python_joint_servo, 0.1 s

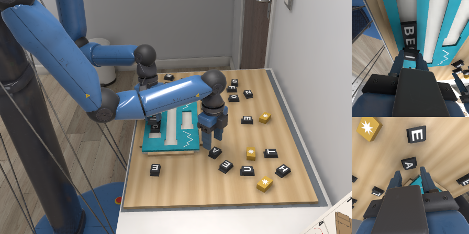R joints -15 15 82 0 -98 57, 515 -97 847, 0 0 -100, -66 -75 0, 49. L joints -30 -15 117 11 -93 105, 313 34 858, 4 -24 -97, 96 -26 10, 33. Torso joints 741. Base. Camera 443 -947 1590, -4 80 -60, 100 1 -6
right.servo_j([-0.264, 0.267, 1.437, 0.005, -1.707, 0.992])
right.gripper.move(0.049)
left.servo_j([-0.524, -0.267, 2.047, 0.186, -1.624, 1.841])
left.gripper.move(0.033)
torso.move(0.741)
base.move(0.000, 0.000, 0.000)

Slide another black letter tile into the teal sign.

right.servo_j([-0.250, 0.284, 1.403, -0.003, -1.684, 0.935])
left.servo_j([-0.602, -0.244, 1.997, 0.198, -1.528, 2.123])
left.gripper.move(0.026)
